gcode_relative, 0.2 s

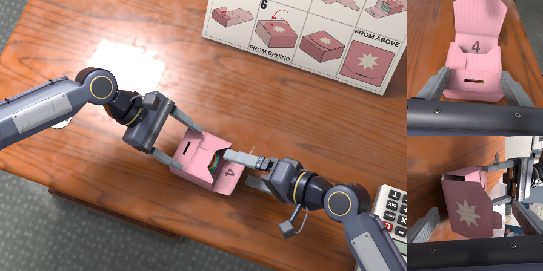R 483 -128 85, 21 87 -44, 10 43 90, 110. L 511 -7 66, -17 -80 -58, -98 21 0, 77. Base. Camera 139 -130 1294, 31 7 -95, 22 -97 0

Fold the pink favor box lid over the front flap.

T1 G91 G1 X3.7 Y16.8 Z-2.2
